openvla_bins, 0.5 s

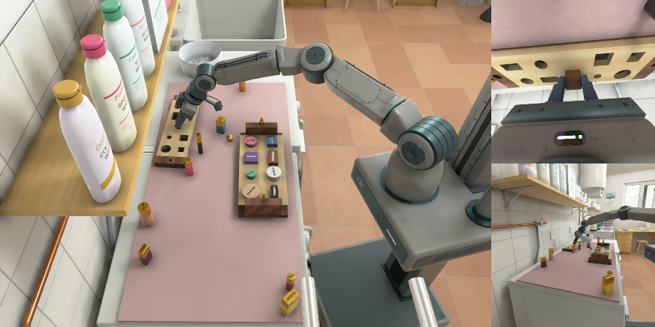R -236 -152 1446, -49 55 68, -7 75 -66, 32. Base. Camera 1038, -1 -66 -75

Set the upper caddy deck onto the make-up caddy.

131 92 84 128 128 128 48 128 128 128
